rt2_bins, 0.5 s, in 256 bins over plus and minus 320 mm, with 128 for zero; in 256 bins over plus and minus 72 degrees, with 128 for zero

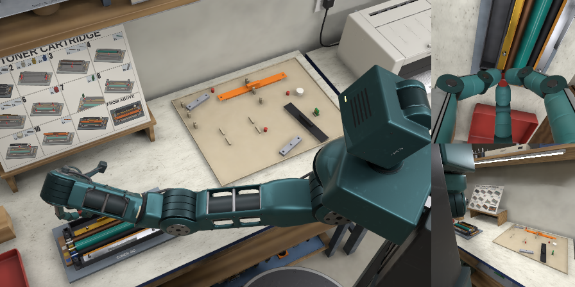R 626 245 141, 0 0 -100, -69 72 0, 7, tips 0 -12 152, 10 6 152, -11 6 152. Base. Camera 36 581 1252, 30 -51 -80, -85 -53 3

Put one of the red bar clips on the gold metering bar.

0 128 128 109 128 128 128 255 128 128 128 128 128 128 128 128 128 128 128 128
